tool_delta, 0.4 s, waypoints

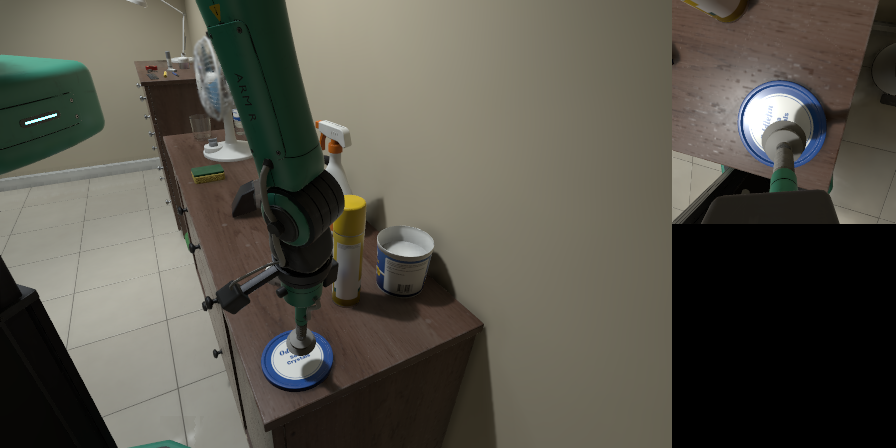R -44 440 382, -5 97 22, 66 20 -72, 40. Camera 497, 1 52 86, 100 -2 0

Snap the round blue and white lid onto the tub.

R500496552500501498500
